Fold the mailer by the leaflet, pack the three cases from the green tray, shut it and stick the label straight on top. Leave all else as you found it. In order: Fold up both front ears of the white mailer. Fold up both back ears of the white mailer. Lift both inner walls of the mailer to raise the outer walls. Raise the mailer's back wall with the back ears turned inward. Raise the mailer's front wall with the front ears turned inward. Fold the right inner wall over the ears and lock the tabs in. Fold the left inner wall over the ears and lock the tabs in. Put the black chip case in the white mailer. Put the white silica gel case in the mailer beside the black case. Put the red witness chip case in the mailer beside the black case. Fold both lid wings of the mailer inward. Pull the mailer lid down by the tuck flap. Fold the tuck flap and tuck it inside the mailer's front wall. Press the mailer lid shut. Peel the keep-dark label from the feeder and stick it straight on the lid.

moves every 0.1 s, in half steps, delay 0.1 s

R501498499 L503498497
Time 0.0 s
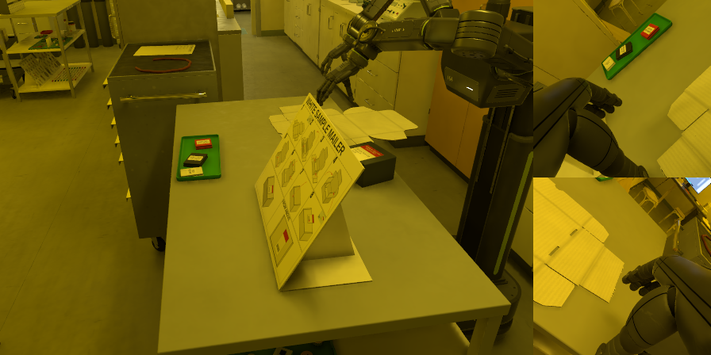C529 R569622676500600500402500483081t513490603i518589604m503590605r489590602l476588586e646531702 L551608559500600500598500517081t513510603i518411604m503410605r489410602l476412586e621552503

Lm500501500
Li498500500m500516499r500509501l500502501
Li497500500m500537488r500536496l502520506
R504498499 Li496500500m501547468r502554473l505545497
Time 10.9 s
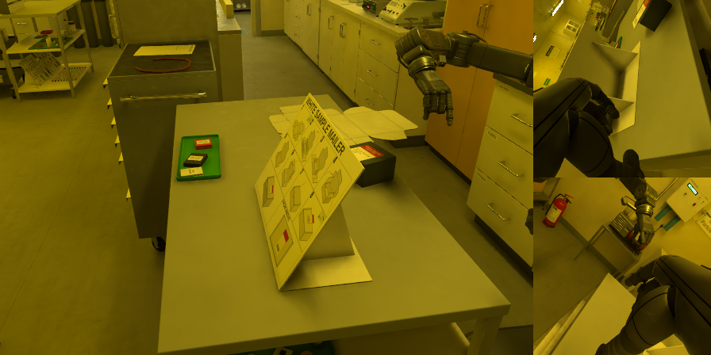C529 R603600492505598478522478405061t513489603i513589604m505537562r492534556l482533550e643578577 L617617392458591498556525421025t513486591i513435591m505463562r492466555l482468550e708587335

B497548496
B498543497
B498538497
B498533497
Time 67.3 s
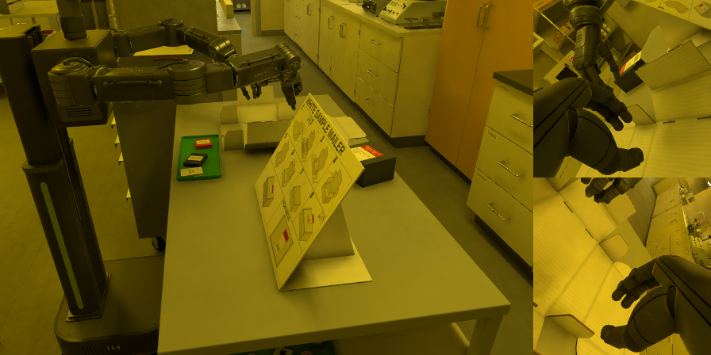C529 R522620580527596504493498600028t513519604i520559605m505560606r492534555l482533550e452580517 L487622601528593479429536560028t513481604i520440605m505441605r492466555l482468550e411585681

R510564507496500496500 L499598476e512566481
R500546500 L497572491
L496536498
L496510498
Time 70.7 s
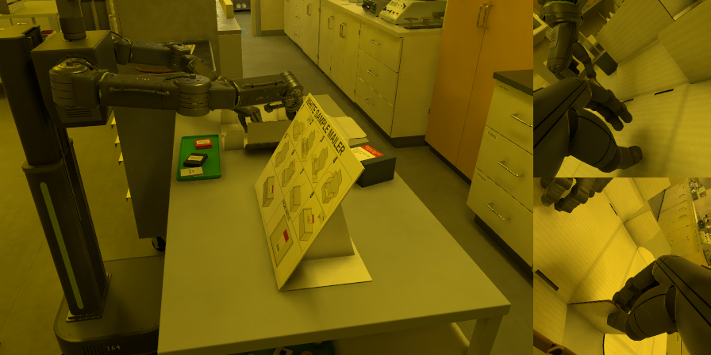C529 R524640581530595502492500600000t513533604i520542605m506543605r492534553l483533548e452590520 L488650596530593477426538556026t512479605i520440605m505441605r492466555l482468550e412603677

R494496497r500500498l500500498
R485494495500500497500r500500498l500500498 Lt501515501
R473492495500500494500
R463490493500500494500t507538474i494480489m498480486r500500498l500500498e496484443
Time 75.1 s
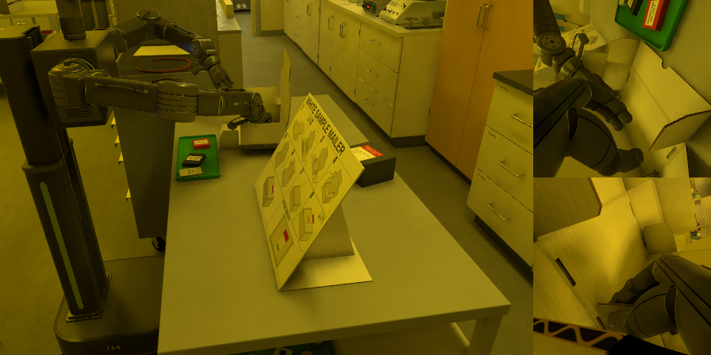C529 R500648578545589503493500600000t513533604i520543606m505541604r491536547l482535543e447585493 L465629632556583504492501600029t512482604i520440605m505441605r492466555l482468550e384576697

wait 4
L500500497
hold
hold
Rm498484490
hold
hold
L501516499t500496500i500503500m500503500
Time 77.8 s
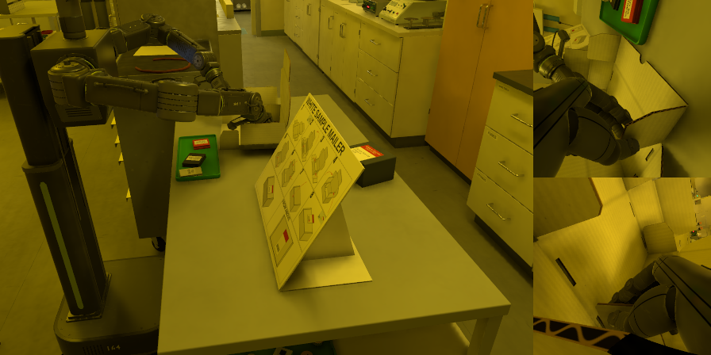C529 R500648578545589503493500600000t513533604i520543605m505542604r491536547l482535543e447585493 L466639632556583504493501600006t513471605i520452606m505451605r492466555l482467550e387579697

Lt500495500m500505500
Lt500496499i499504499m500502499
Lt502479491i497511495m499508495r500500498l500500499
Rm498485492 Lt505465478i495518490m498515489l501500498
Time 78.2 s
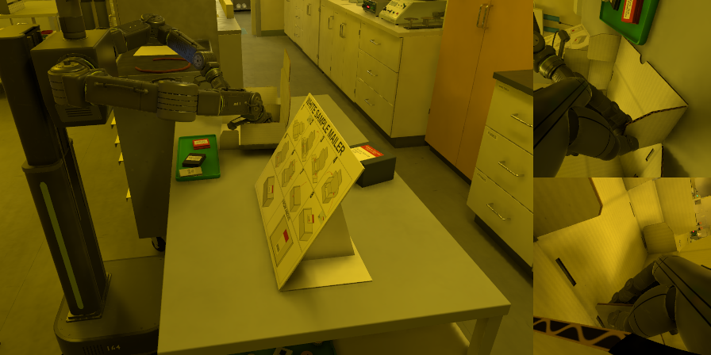C529 R500648578545589503493500600000t513533604i520543605m505542604r491536547l482535543e447585494 L466639631556583504493501600000t513469605i520456606m505456606r492466555l482467550e387579697

Lt507460472i494521487m498518487r500500497
Lt506462473l501500498
Lt506462473i494522487m498518488r500500498l500500498
Lr500500498l500500498
Lr500500498l500500498
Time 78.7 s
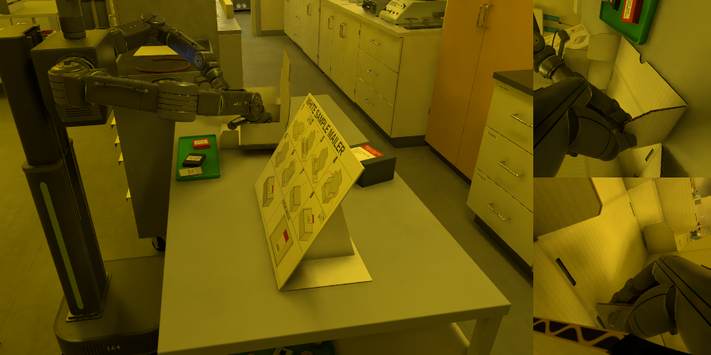C529 R500648578545589503493500600000t513533604i520543606m505542605r491536547l482535543e447585493 L466640631556583503493501600000t513466604i520456605m505456604r492466552l482467547e387579696

hold
L499498499501500501500r500500498l500499498
L500500500501500513500
L499500501499498528500
L504498502499498540500r500499498l500499499
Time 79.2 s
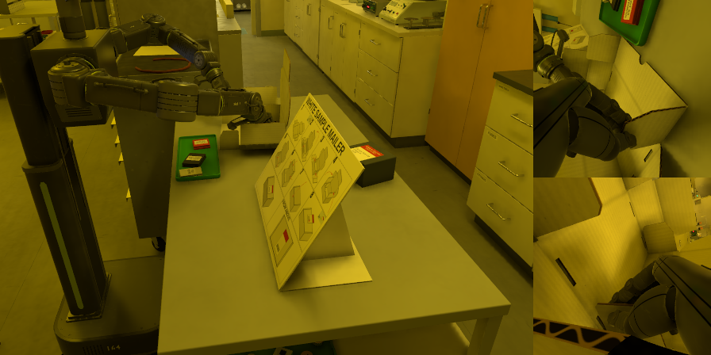C529 R500648578545589503493500600000t513533604i520543606m505542605r491536547l482535543e447585493 L466640631553585504493500600000t513466604i520456605m505456604r492466549l482466544e387579696

L510498499497500544500e549490476
L516496499496500545500e553490472
L518498499497500547500e558492468
L523500501497500547500m499518490r499499499l500499499
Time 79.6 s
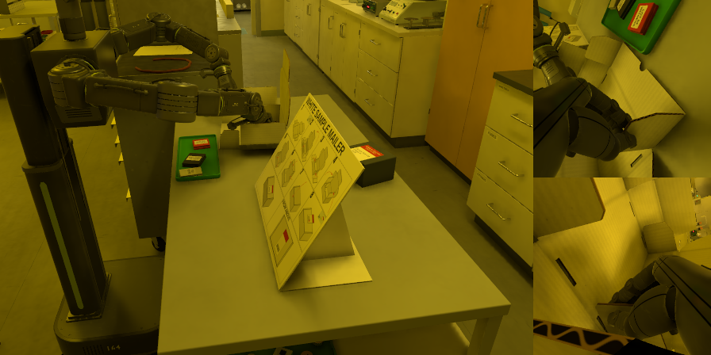C529 R500648578545589503493500600000t513533604i520543606m505542605r491536547l482535543e447585493 L467639632529596502493500600000t513466604i520457605m505457604r492465548l482465544e394577693

L524502499497500547500
L524506499497498544500
L527510499499496542500
L525514501499494537500
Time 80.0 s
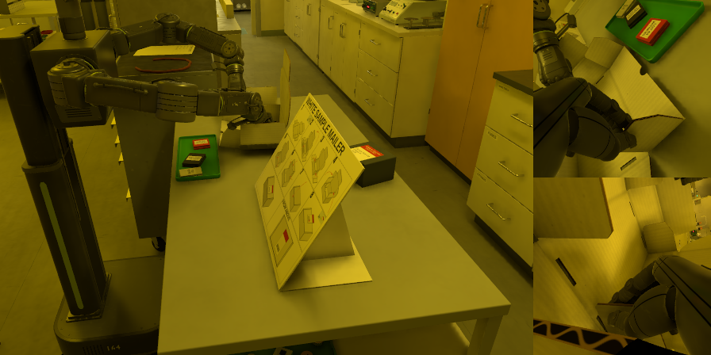C529 R500648578545589503493500600000t513533604i520543606m505542605r491536547l482535543e447585494 L470638632502600499493501600000t513466604i520457605m505457604r491465547l482464543e405577687

L523514501499494528500
L517516500500494517500
L510516502
Li494522488m499519488r500499500
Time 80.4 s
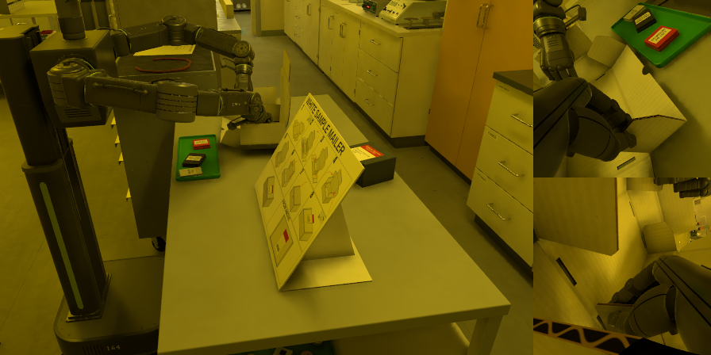C529 R500648578545589503493500600000t513533604i520543606m505542605r491536547l482535543e447585494 L473638631487599498490501599000t513465604i520457605m505456604r491465547l482464543e412579681

hold
hold
L514518500501494499500
L526522498503490497500e515506486
L533524500502484496500e515504486
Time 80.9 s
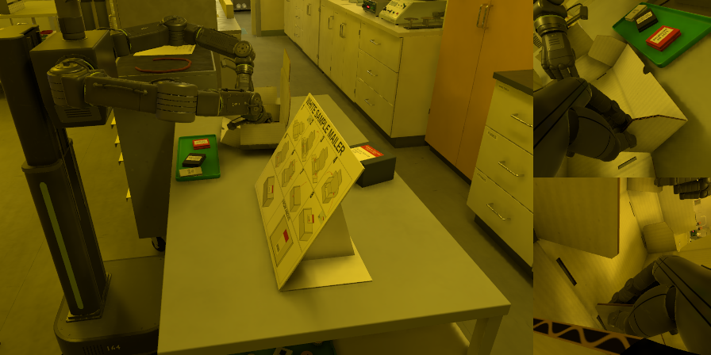C529 R500648578545589503493500600000t513533604i520543606m505542605r491536547l482535543e447585494 L474638631487599498489501599000t513466604i520457605m505456604r491464547l482464543e413579680

L534528501503480494500
L532532505503478494500
L530536505503478494500
L527536505503480494500
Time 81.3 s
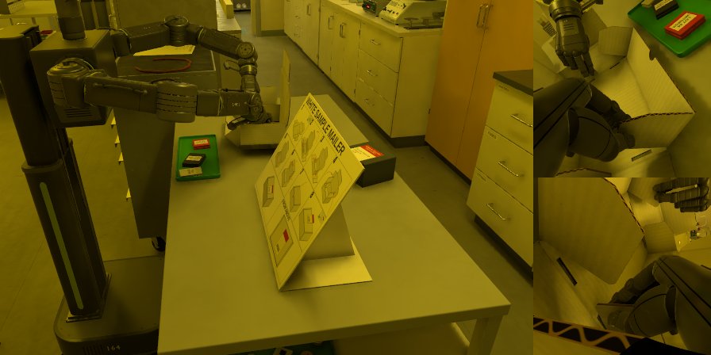C529 R500648578545589503493500600000t513533604i520543605m505542605r491536547l482535543e447585494 L480640631490599497478501598000t511465603i520458605m505455606r491464547l482464543e415579678

L524536505503484492500
L520534503503488492500m498522485
L516532502505492490500
L511528503505494490500
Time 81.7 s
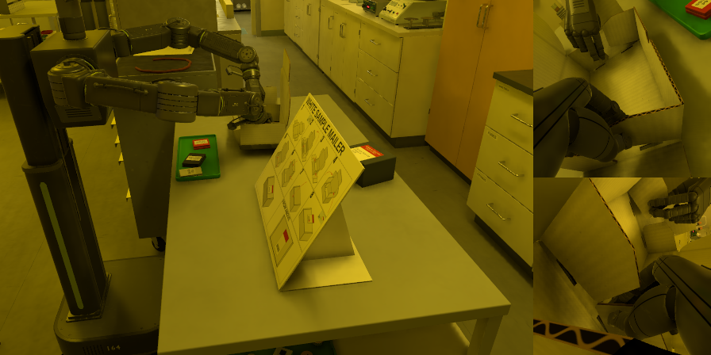C529 R500648578545589503493500600000t513533604i520543606m505542605r491536547l482535543e447585493 L485644631493600497469501595000t508464603i520459605m505454606r491464547l482464543e416581677

L508526503505498490500
hold
Lt513463474i494519489m497523484
L500510503
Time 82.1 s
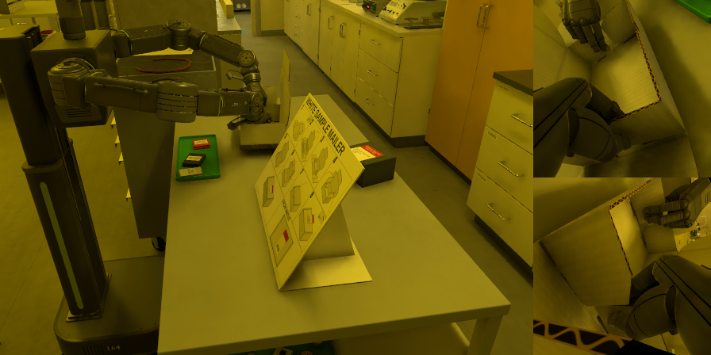C529 R500648578545589503493500600000t513533604i520543606m505542605r491536547l482535543e447585493 L487647631498600499467501594000t507464603i520459605m506454606r491464547l482464543e416582677

hold
hold
Rt506533480i494479488m498487493
Rt502515494i498490496m499494497 Lt514463474
Rt500499500i500501500m499500500
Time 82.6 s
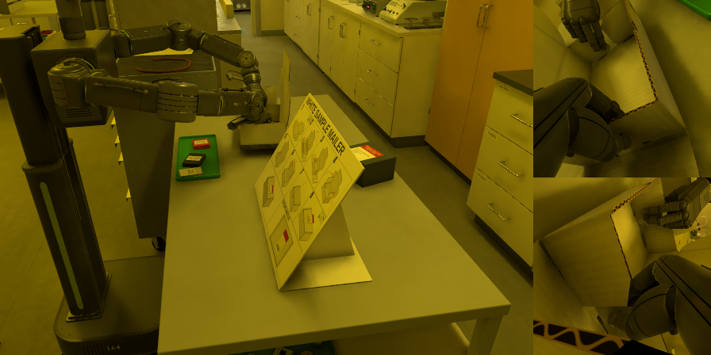C529 R500648578545589503493500600000t513533604i520543606m506542605r491536547l482535543e447585493 L487647631498600499467501594000t507464603i520459605m506454606r491464547l482464543e416582677

Rt500499500m500501500
Rt500499500i499502500m500502500
Rt500499500i500502500m501502500 Lt515463473m497523483
Rt500497500i500505500m500505500r500500501
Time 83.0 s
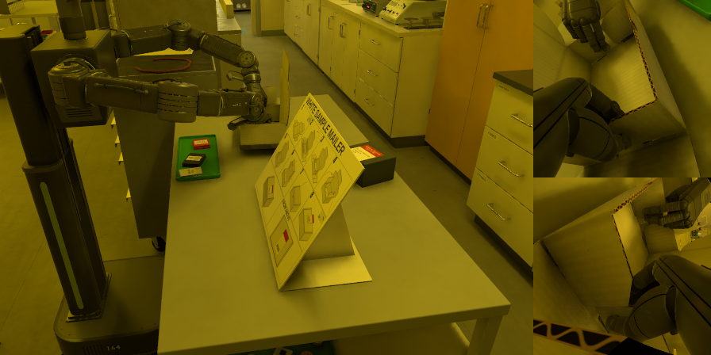C529 R500648578544590503493500600002t513530604i520544606m505544605r491536547l482535543e447585494 L487647631498600499467501594000t508464603i520459605m506454606r491464547l482464543e416582677

Rt500491500i500511500m500512500r500498503l500500502
Rt500487500i500512500m500513500r501497505l500499503
Rt500488499r500499507
Rt500495500r500499506l501498504
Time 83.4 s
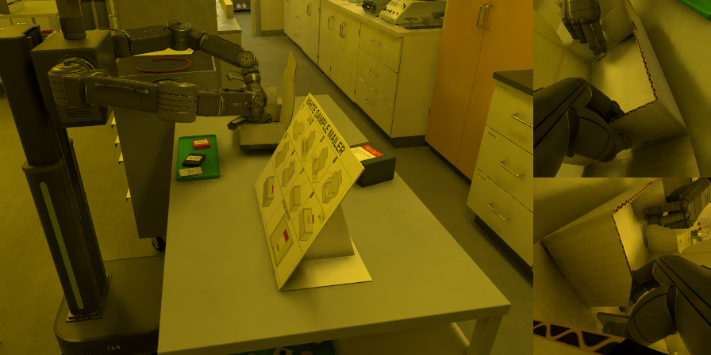C529 R500648578544590503493500600023t512519604i520555606m506555605r492534550l481534545e447585494 L487647631498600499467501594000t508464603i520459605m506454606r491464547l482464543e416582677

Rt500501500
Rt500504501r500500502l501499503
Rt500504500 Lt516462472
hold
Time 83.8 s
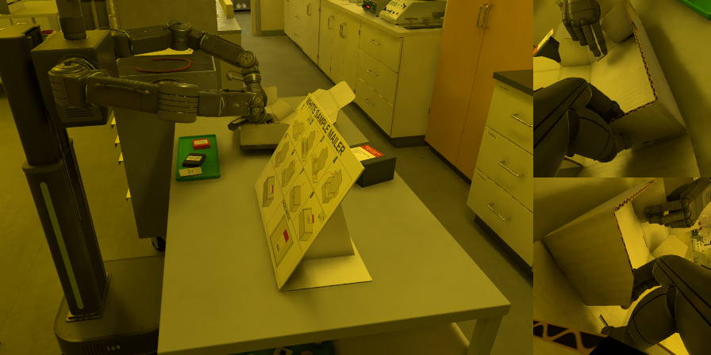C529 R500649578544590503493500600026t512519605i520558606m506558605r492534555l482533549e447585494 L487647631498600499467501594000t508464603i520459605m506454606r491464547l482464543e416582677

R500488500l500500501
R499474499
R497472500
R497482500 Lt516462472i494520488m497524482
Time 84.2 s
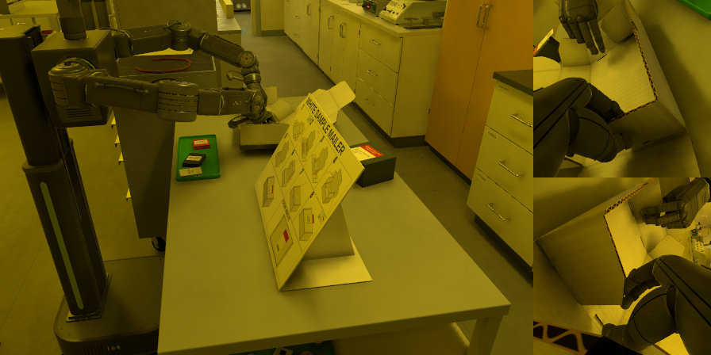C529 R500646578544590503493500600025t512521604i520558606m506558605r492534555l482533550e447584493 L487647631498600499467501594000t508464603i520459605m506454606r491464547l482464543e416582677

hold
hold
hold
R500492494500508503500t500498500i500502500m500502500 L497508503502500493500
R502482487500516506500 L496508501502500487500
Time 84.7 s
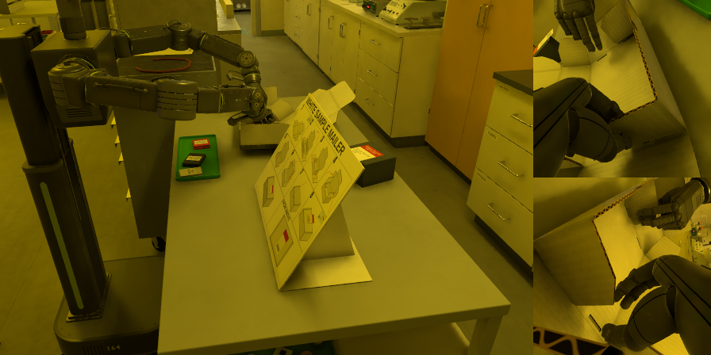C529 R500645578544590503493500600025t512521604i520558606m506558605r492534555l482533550e447583493 L487647631498600499467501594000t508464603i519459605m506454606r491464547l482464543e416582677

R513474488500516508500 L494508503502500484500t517462472
R523470492500512508500 L494506503502500484500
R535470497501506510500 L494506503502500484500
R541470500500502508500 L496508501503500483500
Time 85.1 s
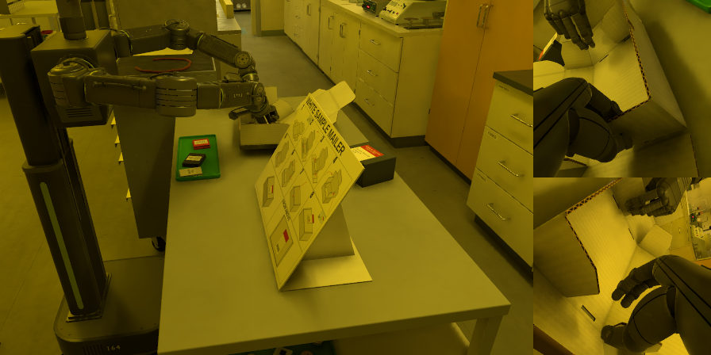C529 R503640576539592499502500600028t512519604i520560606m506560605r492534555l482533550e447581493 L487647631506600499467503594000t509465603i519459605m506454606r491464547l482464543e413582679

R541480500501500507500 L494508500502500482500
R537492501 L494508500500500483500t518462471e487498512
R525498501 L496506501500500489500e491500508
R511500500500500500500
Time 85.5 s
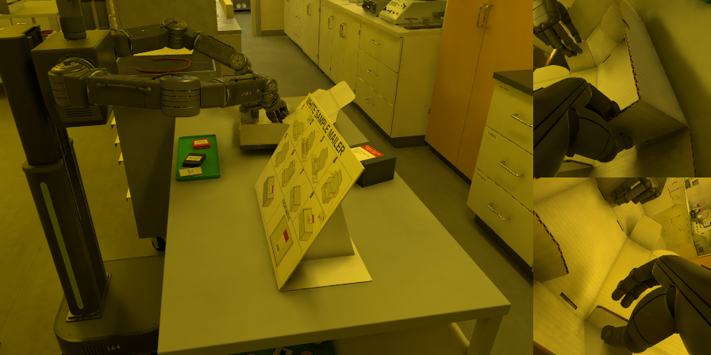C529 R510637576535594500502500600028t512519604i520560606m506560605r492534555l482533550e448583497 L487648631516599499467506594000t509465603i519459605m506454606r491464547l482464543e411582682

hold
hold
Li495519489m498525481
Rt500503500i500496500m500497500
Rt500505500i500494500m500495500
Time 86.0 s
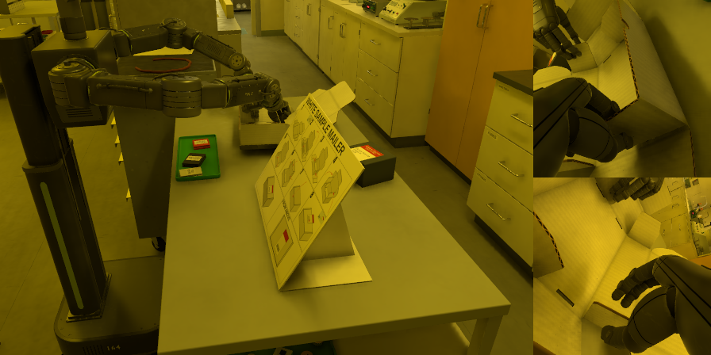C529 R511638576535594500502500600028t512519604i520560606m506560605r492534555l482533550e449583498 L487648631517599499467506594000t509465603i519459605m505454606r491464547l482464543e410582682

Ri500494500m500495500
Rt500504500i500493500m500495500
Rt500503500i500494500m500495500
Rt500503500i500493499m500495500
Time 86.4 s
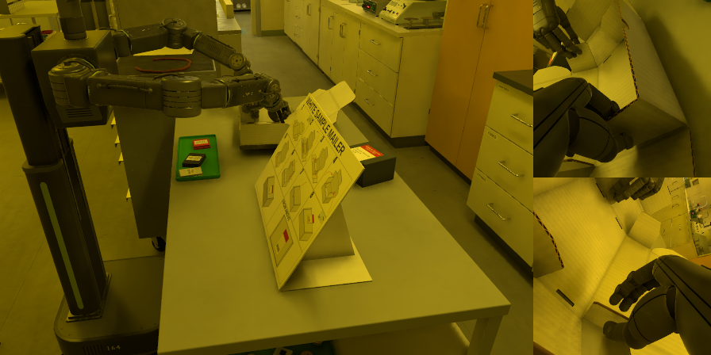C529 R511638576535594499502500600016t512524604i520552606m506554605r492534555l482533550e449583498 L487648631517599499467506594000t509465603i519459605m505454606r491464547l482464543e410582682

Rt500503500i500493499m500495500
Rt500504500i500494500m500495500
Rt500504500i500495500m500495500
Rt500504500m500494500
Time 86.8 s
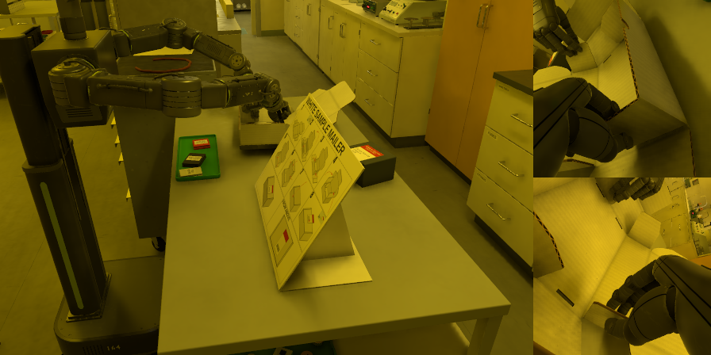C529 R511638576535594499502500600006t513528604i521544606m506548605r492534555l482533550e449583498 L487648631517599499467506594000t509465603i519459605m505454606r491464547l482464543e410582682

Rt500504500m500495500
Rt500501500i499499500m500499500
Rt502517493i497491496m499493495r500500499l500500499
Rt504531483i495484492m498486490r500500497l500500498
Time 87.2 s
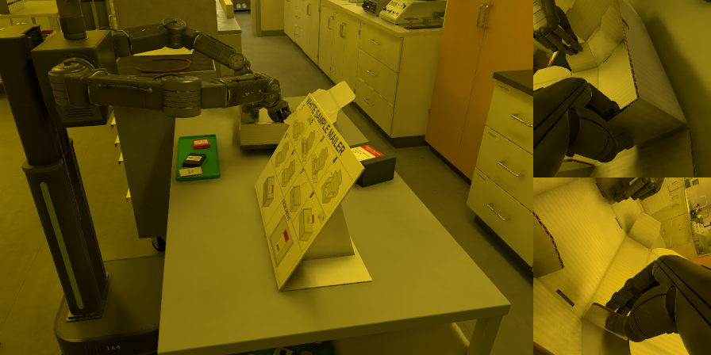C529 R511637576535594500502500600001t513529605i520543606m506544606r492534555l482533550e449583498 L487648631517599499467506594000t509465603i519459605m505454606r491464547l482464543e410582682

Rt506539474i493479488m498481486l501500498
Rm498482488l501500498
Ri493479488m498481488r500500498l501501498
Rt507537475r500500498
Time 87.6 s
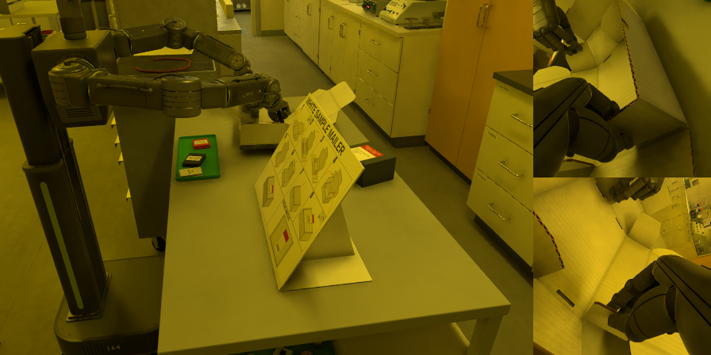C529 R511638576535594500502500600000t512533603i520541605m505543604r492534553l483533548e449583498 L487648631517599499467506594000t509465603i519459605m505454606r491464547l482464543e410582682

Rm498481487r500500498l500500498
hold
Rr500500498l500500498
hold
R500498497
Rr500501498l500501499
hold
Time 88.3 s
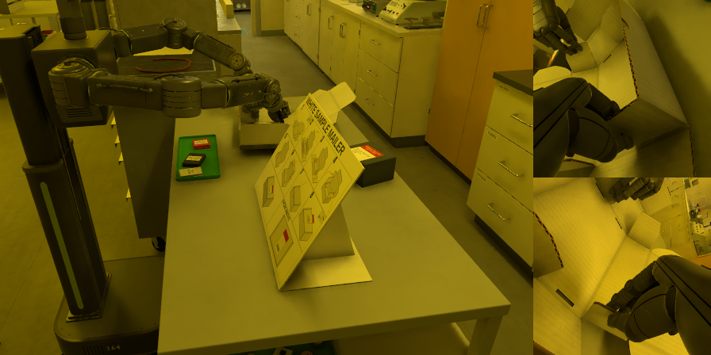C529 R511638576535594500502500600000t512532604i520541605m505542605r492534549l482533544e449583498 L487648631517599499467506594000t509465603i519459605m505454606r491464547l482464543e410582682

hold
R483506500500500497500
R468512498499500496500
R458518496499500493500e494488479
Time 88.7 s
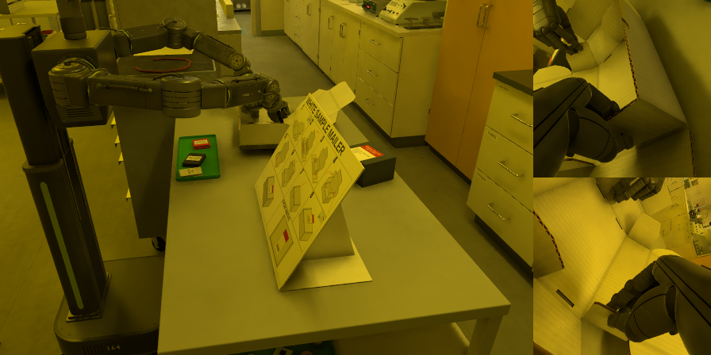C529 R510638576536593500502499600000t512532604i520541605m505542604r492535548l482534544e449583498 L487648631517599499467506594000t509465603i519459605m505454606r491464547l482464543e410582682

R456522497499500493500
R459526497499500493500m498483489r500501499l500501499
R462528497499500496500
R466532496499500496500
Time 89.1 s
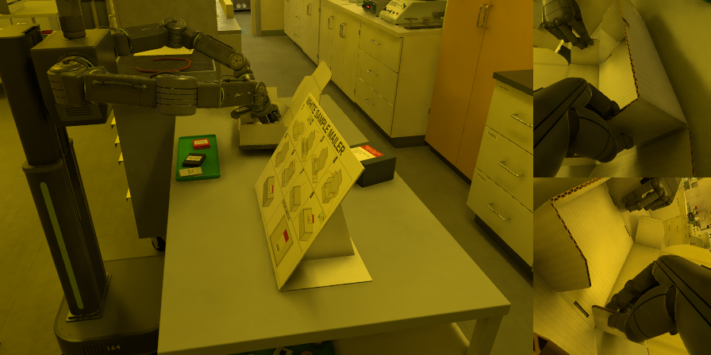C529 R503641576541591500502500600000t512532604i520540605m505542604r492535547l482535543e447581493 L487647631517599499467506594000t509465603i519459605m505454606r491464547l482464543e410581682

R469536496499500496500
R472540496
R475540496499500499500
R483530497e501506501
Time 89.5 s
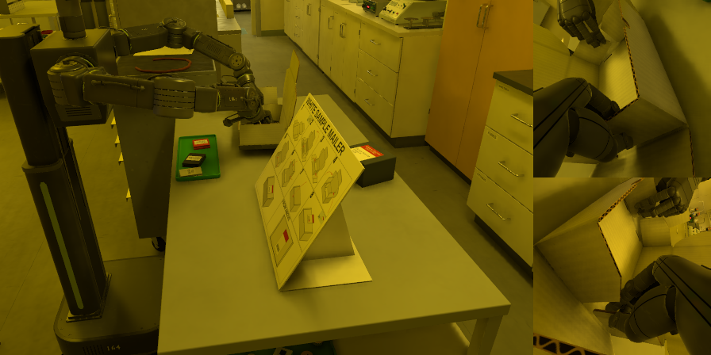C529 R499646575545589500501500600000t511532604i520540605m505542604r492536547l482535543e446582491 L487647631517599499467506594000t509465603i519459605m505454606r491464547l482464543e410581682

hold
Rt510538474i493480488
L497506500
hold
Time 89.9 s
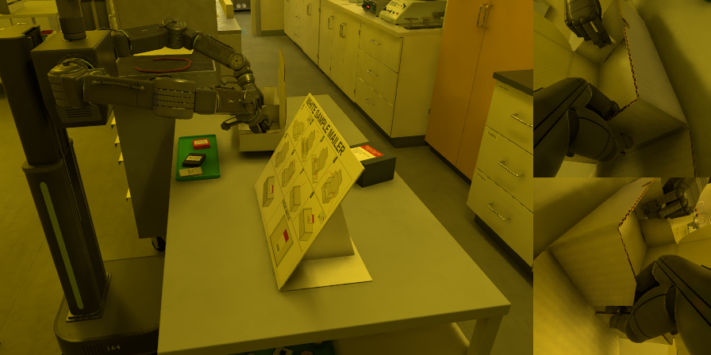C529 R498648575545589500501500600000t510532603i519540605m505542604r492536547l482535543e446582491 L487648631517599499467506594000t509465603i519459605m505454606r491464547l482464543e410582682

hold
L500506500501500507500
L500506500501500516500
L501506499501500521500
L501506499502500523500
Rt511538473i493479487m498484490 L501506499501500524500
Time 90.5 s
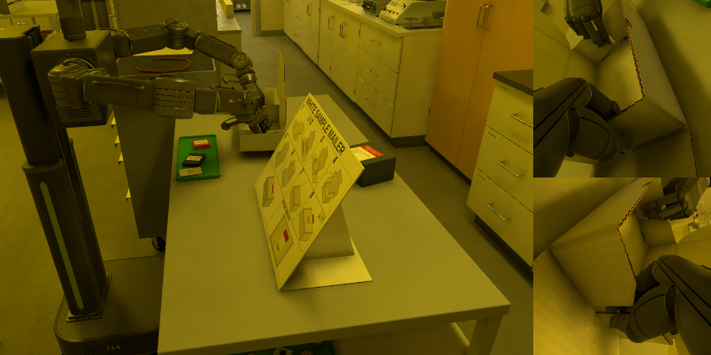C529 R498648575545589499501500600000t510532603i519540605m505542604r492536547l482535543e446582491 L487648631509600499467504594000t509465603i519459605m505454606r491464547l482464543e412582680

L500506500501500524500
L501506501501500524500
L501506501502500523500
L500508500502500517500
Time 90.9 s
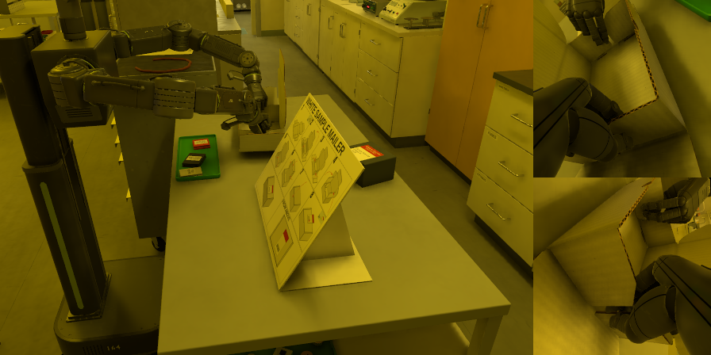C529 R498648575545589499501500600000t510532603i519540605m505542604r492536547l482535543e446582491 L487647631495600499467500594000t509465603i519459605m505455606r491464547l482464542e417583676

hold
hold
hold
Rt512538474m498484491 L501512501501498501500
L501512501501498499500e503498497
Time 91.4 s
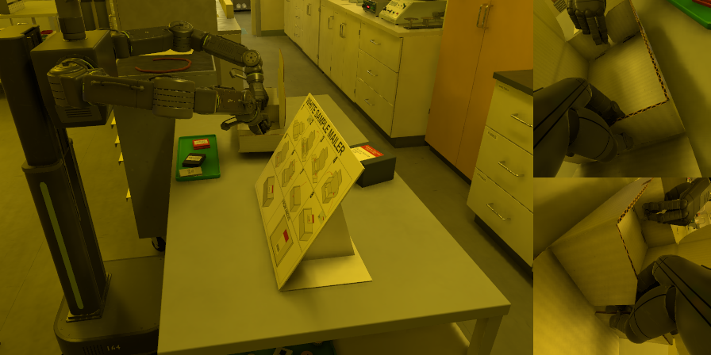C529 R497648575545589499501500600000t510532603i519540605m505542604r492536547l482535543e446582491 L487647631489599499467497595000t509465603i519459605m505455605r491464547l482465542e419583673

hold
hold
hold
hold
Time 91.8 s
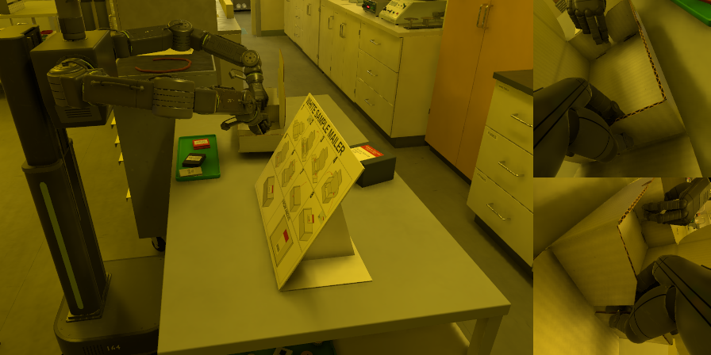C529 R497648575545589499501500600000t510532603i519540605m505542604r492536547l482535543e446582491 L487647631492600499467498594000t510465603i519459605m505455605r491464547l482465542e418582674

Rt506522490i496489494m499492496 Lt517461470i495518490m499524482
Rt499500500i500499500m500499500
Rt500499500i500501500m500501500
Rt501499500i499502500m500502500
Rt501499499i500503500m500502499
Rt501498500i500506501m500503500
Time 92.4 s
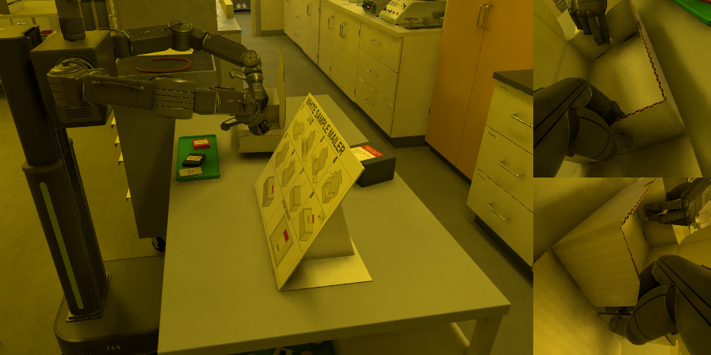C529 R497648575545589499501500600000t509529604i520541605m505544604r492536547l482535543e446582491 L488647631491600499467498594000t510465603i520459605m505454605r491464547l482465542e418582674

Rt502493500i500512499m500509501r500500502l500499503
Rt503489501i499521498m500512501r500499503
Rt502493501i500517499m500510501r500498504l501498505
Ri500509500r500499505l500500503
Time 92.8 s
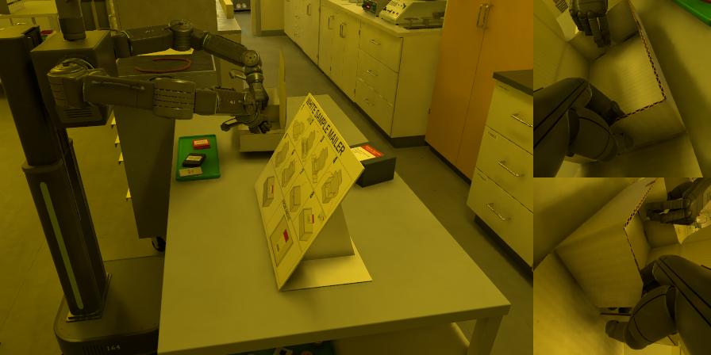C529 R497649575544590499501500600015t511523604i520550605m505552605r492535549l482534545e446582491 L488647631492600499467498594000t510465603i520459605m505455605r491464547l482465542e418582674

Rt500501500i500500501
Rm500501500r500500503l500500501
Rl500500501
Rr500500502l501499502
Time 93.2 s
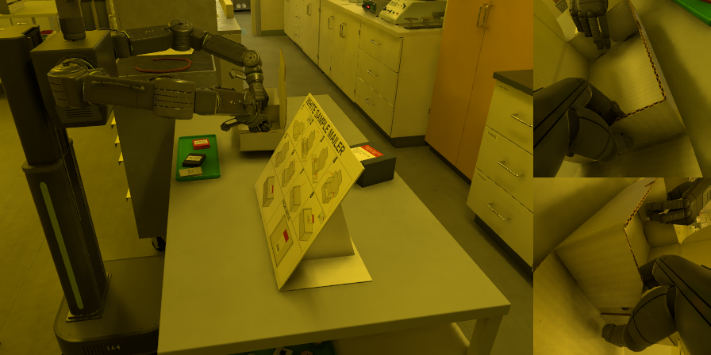C529 R497649575544590499501500600024t512521604i519558605m505557605r492534554l482534548e446582491 L488647631491600499467498594000t510465603i520459605m505455605r491464547l482465542e418582674

R500492500r499500503l500500501
R500478500
R500472500l500499501
Rr501500500l500499501
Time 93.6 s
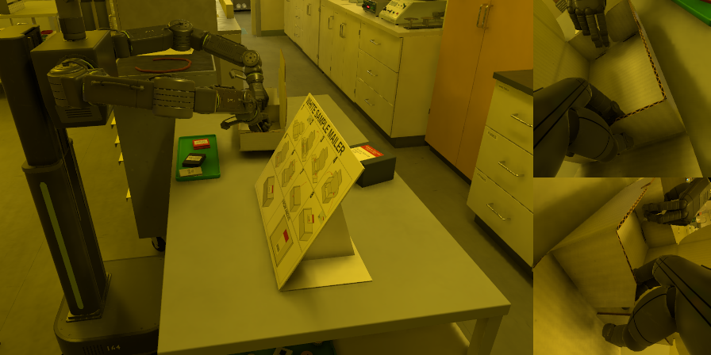C529 R497646575544590499502500600024t512521604i519558605m505558605r491534556l482533549e446581490 L488647631491600499467498594000t510465603i520459605m505455605r491464547l482465542e418582674

Rr500500499
Rr500500499
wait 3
R499500501
R499502501
hold
hold
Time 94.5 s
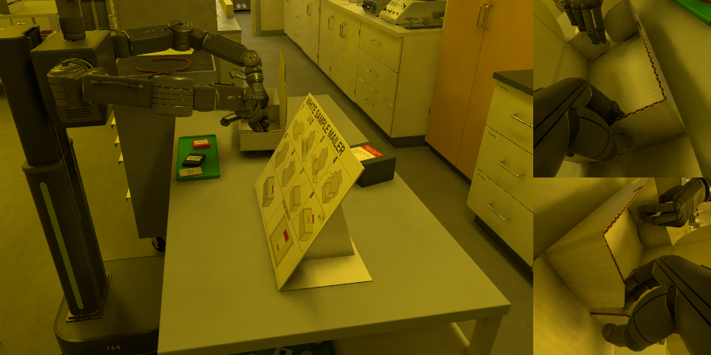C529 R497645575544590499501500600024t512521604i519558605m505558605r491534556l482533550e446581490 L488647631491600499467498594000t510465603i520459605m505455605r491464547l482465542e418582674

hold
R499474501
R499448501501502501500
R496428498504506504500
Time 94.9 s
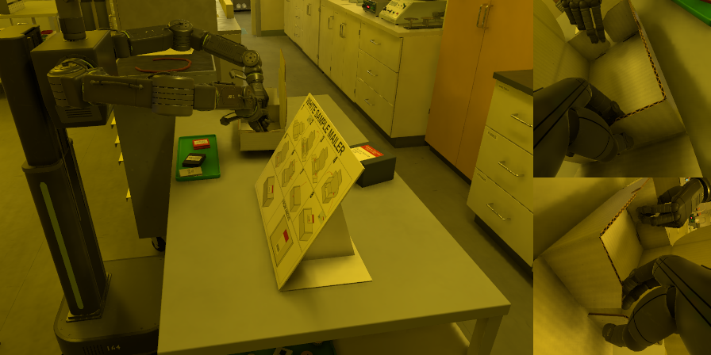C529 R497643575544590499501500600024t512521604i519558605m505558605r491534556l482533550e446580490 L488647631491600499467498594000t510465603i520459605m505455605r491464547l482465542e418582674

R493424493510510510500
R486430488515514516500e484476471
R482438481521520522500e482478470
R479442481522522523500
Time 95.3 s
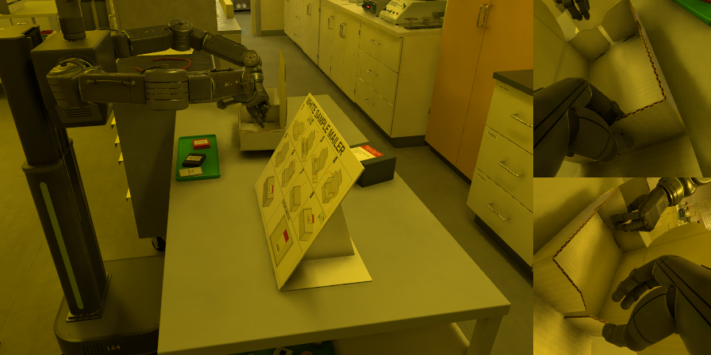C529 R495630574538592502508494599024t512521604i519558605m505558605r491534556l482533550e444575487 L488647631491600499467498594000t510465603i520459605m505455605r491464547l482465542e418582674

R479446481523524525500
R479446481523524525500
R482450481523522525500
R486464485516514517500
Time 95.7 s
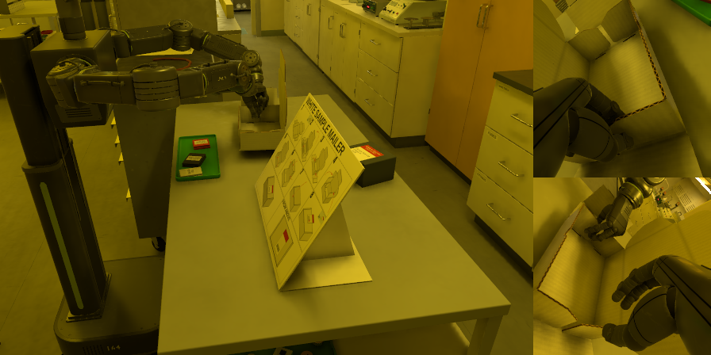C529 R491620571525596511524483595024t512521604i519558605m505558605r491534556l482533550e440573480 L488647631491600499467498594000t510465603i520459605m505455605r491464547l482465542e418582674

hold
L499512501500500503500
hold
hold
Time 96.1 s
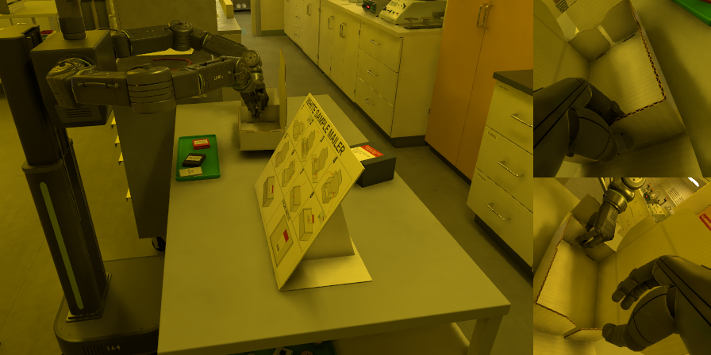C529 R490617569520597515530479593024t512521604i519558605m505558605r491534556l482533550e438572477 L488647631492600499467498594000t510465603i520459605m505455605r491464547l482465542e418582674

R504500469513510496500t501496500i501503500m500504500
R506498437526518492500t501491500i501509500m500509500
R507498408536524491500t500486500i500514500m500514500
R507504400537524490500t500488500e422536417
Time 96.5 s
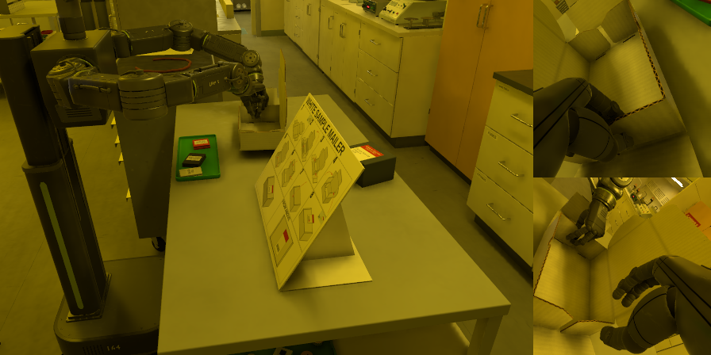C529 R491617563524594523535470589035t513516604i520563605m505564605r491534556l482533550e434574472 L488647631492600499467499594000t510465603i520459605m505455605r491464547l482465542e418582674

R507530400530520491500m500507500e426536433
R506560407523514492500
R503592431516508493500
R503610459513504493500
